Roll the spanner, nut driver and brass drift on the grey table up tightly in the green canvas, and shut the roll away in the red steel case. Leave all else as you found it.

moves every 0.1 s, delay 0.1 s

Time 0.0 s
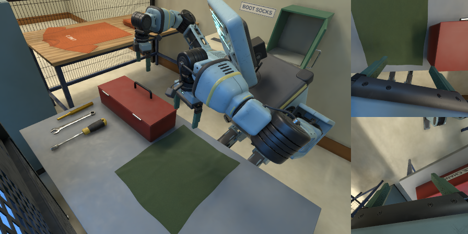C541 R466624488499600500551501414110e519581543 L516621386500600500448500586110e566583329

hold
R500497500 L500497500e497503500
R501491500e499495502 L501491500e493506499
R501483500e499489502 L501483500500500501500e492504500
R500478501e500483501 L500477500e492499503
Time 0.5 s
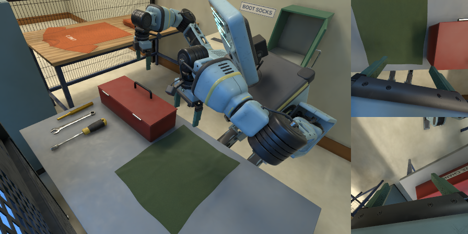C541 R466621488499600500551501414110e519580543 L516618386500600500448500586110e565584328

R500473501500500501500e501479499 L500474500e493495506
R500476500e501480499 L500476500e495492505
R500481500e500482500 L500481500e496491504
R500482500e500481500 L499482500e497491504
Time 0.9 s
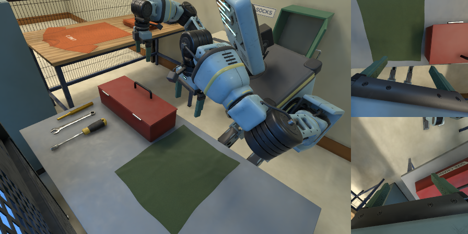C541 R466610488498600500551501414110e519572543 L517607386499600500448500586110e562582330

R500481500e500480499 L499481500e497490504
R500481499e500481499 L500481500e497490504
R499481499e499482499 L500482500e497491504
R499486500500500499500e499483500 L499486499e499489502
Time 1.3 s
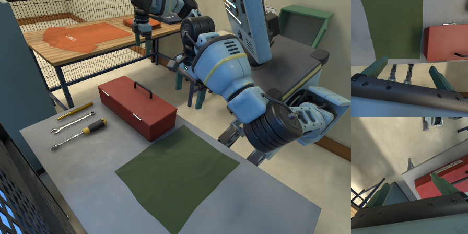C541 R466601488498600500551501414110e519563542 L516599386499600500448500586110e561578331

R499494500e498489501 Le500492500
hold
R500501500
hold
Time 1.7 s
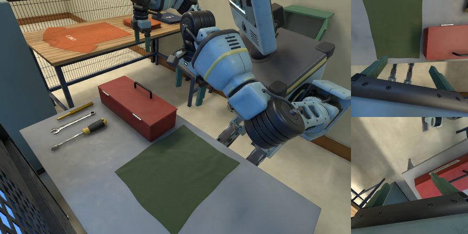C541 R466599488499600500551501414110e518558543 L516597386499600500448500586110e561575332

hold
hold
B501498506
B502493521
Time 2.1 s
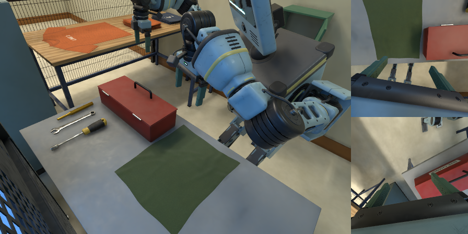C541 R466599488499600500551501414110e519558543 L516596385499600500448500586110e561575332

B504486538
B506481551
B507478560
B507477563
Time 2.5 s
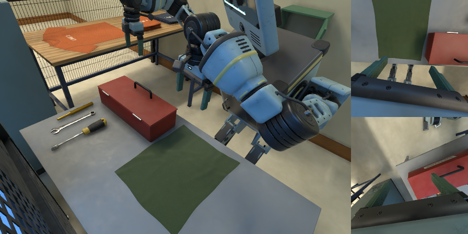C541 R456599474499600500561501421110e504558536 L519596379499600500438500578110e568575331

B506479558
B505483548
B504489533
B502495516
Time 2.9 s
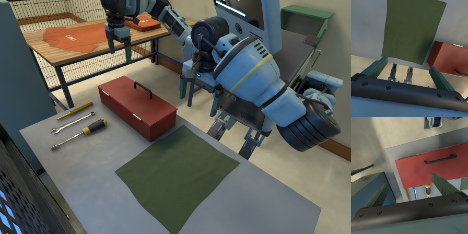C541 R445599453499600500574501432110e482558522 L523596370499600499426500567110e581575331

hold
hold
hold
hold
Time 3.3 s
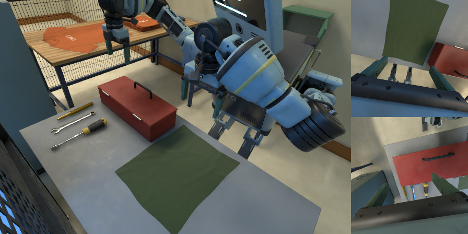C541 R445598451499600500575501433110e478558519 L524596369499600499425500566110e583575331

hold
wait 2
R500500500
R499501499
R497502499499500501500
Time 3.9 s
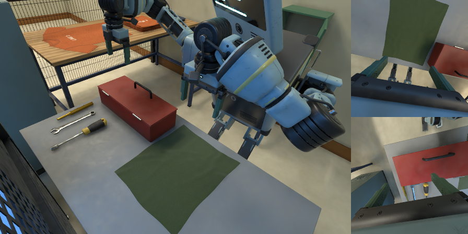C541 R445599451499600500575501433110e478558519 L524596369499600499425500566110e583575331

R494502498498501502500
R492503496496501503500
R489504495495502503500
R486506494495502504500e500503502
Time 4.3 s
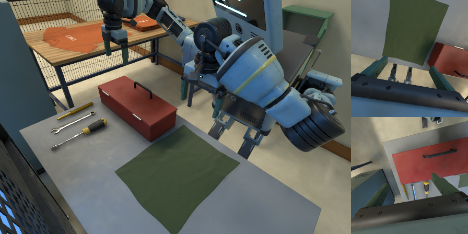C541 R443600450496600497574500433110e478560520 L524596369499600499425500566110e583575331

R484507493494502505500e500503503
R482506492493502507500e499506504
R480506492492502507500e498508504
R477507491491502508500e498510505
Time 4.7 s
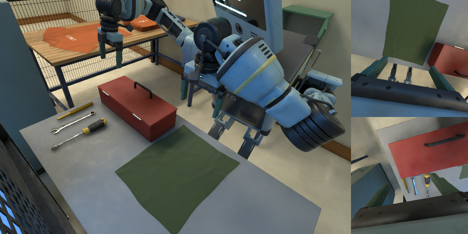C541 R436602447489599488572499430110e477562521 L524596369499600499425500566110e583575331

R475507490490502509500e497511505
R474506489490502509500e497512505
R472506489489502510500e497513505
R470505489488502511500e498512505
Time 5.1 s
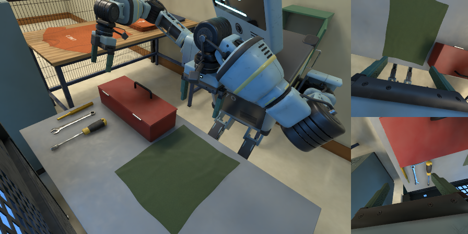C541 R425605443476594474570498429110e476566523 L524596369499600499425500566110e583575331

R470503488488501512500e498512505
R470502488488501513500e497515505
R471501488487500514500e497516505
R472500488487499514500e497517505
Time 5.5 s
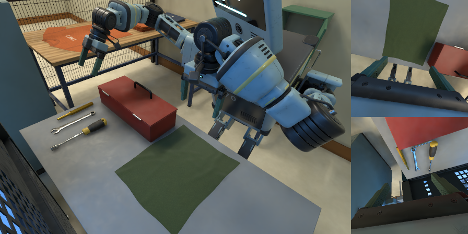C541 R412607437460582458569497428110e475572525 L524596369499600499425500566110e583575331

R473499487487498514500e496519504
R476498486486498515500e497518504
R478496486486497516500e497518503
R480493487486496517500e497520503
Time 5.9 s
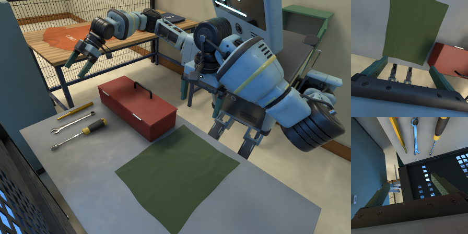C541 R400607431446561442572497430110e473579526 L524596369499600499425500566110e583575331

R481492490487495518500e497522503
R481488493488495521500e497523502
R480485497489495525500
R481484500492495527500
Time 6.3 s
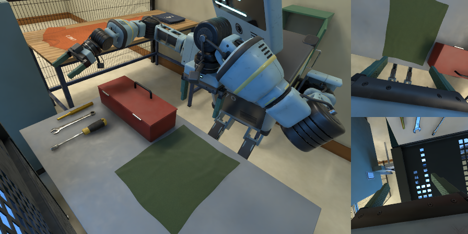C541 R391603427438532428577505436110e472588527 L524596369499600499425500566110e583575331

R483485501496495527500
R488488498499494527500
R494491493501493527500
R500495488503492526500
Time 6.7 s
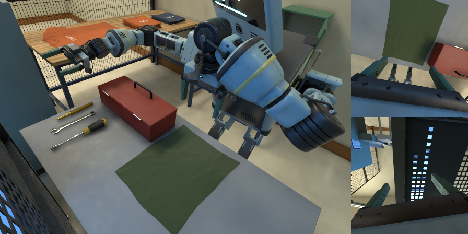C541 R385597426439500421575531442110e470599526 L524596369499600499425500566110e583575331

R506498481504490526500
R512504476506489526500
R518509471507487525500
R523513468509485525500
